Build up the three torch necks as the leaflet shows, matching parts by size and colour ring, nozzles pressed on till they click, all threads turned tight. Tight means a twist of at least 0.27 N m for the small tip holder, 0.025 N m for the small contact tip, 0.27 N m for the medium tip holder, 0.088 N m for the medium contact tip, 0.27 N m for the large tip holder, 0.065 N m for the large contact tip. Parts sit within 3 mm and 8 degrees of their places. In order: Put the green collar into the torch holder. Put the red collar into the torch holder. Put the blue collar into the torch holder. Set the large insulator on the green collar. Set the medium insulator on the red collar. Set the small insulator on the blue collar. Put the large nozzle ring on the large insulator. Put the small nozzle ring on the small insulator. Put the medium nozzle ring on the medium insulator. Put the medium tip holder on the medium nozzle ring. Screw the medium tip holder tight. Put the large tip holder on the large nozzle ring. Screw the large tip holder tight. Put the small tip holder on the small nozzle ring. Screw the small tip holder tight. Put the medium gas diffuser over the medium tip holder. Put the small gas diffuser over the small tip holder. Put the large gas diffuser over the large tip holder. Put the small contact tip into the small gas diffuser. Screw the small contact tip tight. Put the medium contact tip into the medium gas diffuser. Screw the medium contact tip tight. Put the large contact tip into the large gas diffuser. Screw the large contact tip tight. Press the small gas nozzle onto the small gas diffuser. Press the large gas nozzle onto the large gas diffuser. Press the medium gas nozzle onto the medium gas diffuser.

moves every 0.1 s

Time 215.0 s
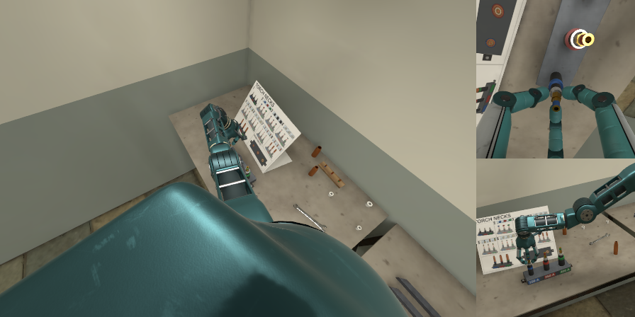C558 R489674380500600500407500464024t500480651i518510652m483510652e490609310

Rt500499501i502501500
hold
Ri499500500
R500494500
R500485500
R503478498
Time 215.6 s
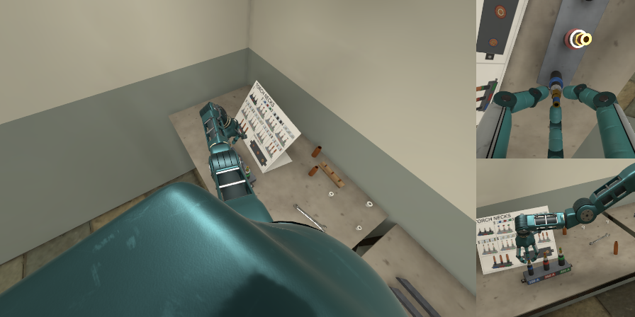C558 R489673380500600500407500464025t500480652i518511652m482510653e490609310

R507476494
R518482486500501500500t500495500i504502500m496502500
R531491477500502500500
R540500470499502500500
R543504467499502500500
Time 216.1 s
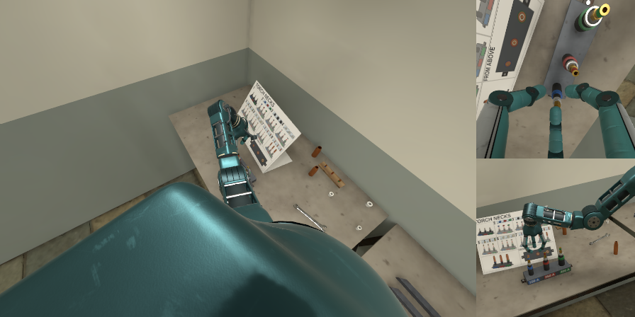C558 R499664373500600501406500465032t500475652i521512652m479512653e498621301

R544507467499502500500
R543509468500503500500
R542510469
R543510470499502499500
R544510471499503499500
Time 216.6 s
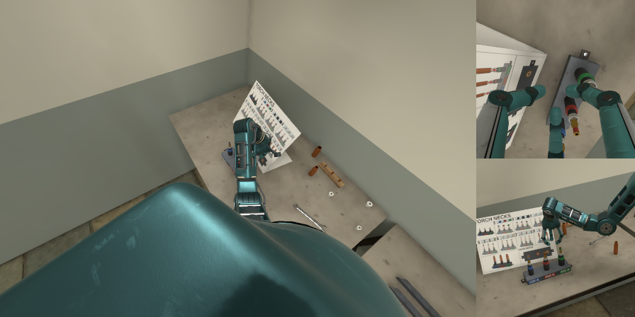C558 R525669354499600500405500470034t500475652i522513652m478513653e509635287

R545510472
R545510474500502500500
R546510475500503500500
R547510477
R548510478499502499500
